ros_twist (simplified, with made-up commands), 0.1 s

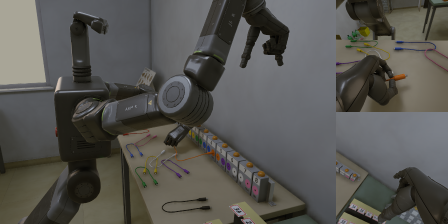R 451 -405 570, 0 0 -100, 100 0 0, 72, tips 15 -12 123, 15 106 124, 6 44 74, -10 40 66, -21 39 60. L 436 287 37, -22 41 -89, 87 49 0, 0, tips 18 -38 105, 19 -55 107, 6 -44 65, -10 -42 58, -21 -41 52. Base. Camera -16 -982 652, 32 90 -30, 94 -33 1

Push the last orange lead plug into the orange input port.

right_twist: {linear: {x: 0.000, y: 0.000, z: 0.000}, angular: {x: 0.00, y: 0.00, z: 0.00}}
right_gripper: {position: 0.072}
right_thumb: {thumb_x: 0.000, thumb_y: 0.000, thumb_z: 0.000}
right_index: {index_x: 0.000, index_y: 0.000, index_z: 0.000}
right_middle: {middle_x: 0.000, middle_y: 0.000, middle_z: 0.000}
right_ring: {ring_x: 0.000, ring_y: 0.000, ring_z: 0.000}
right_little: {little_x: 0.000, little_y: 0.000, little_z: 0.000}
left_twist: {linear: {x: -0.026, y: -0.078, z: 0.032}, angular: {x: 0.00, y: -0.03, z: 1.24}}
left_gripper: {position: 0.000}
left_thumb: {thumb_x: 0.000, thumb_y: 0.000, thumb_z: 0.000}
left_index: {index_x: 0.000, index_y: 0.000, index_z: 0.000}
left_middle: {middle_x: 0.000, middle_y: 0.000, middle_z: 0.000}
left_ring: {ring_x: -0.004, ring_y: -0.010, ring_z: -0.013}
left_little: {little_x: 0.000, little_y: 0.000, little_z: 0.000}
cmd_vel: {linear: {x: 0.000, y: 0.000}, angular: {z: 0.00}}
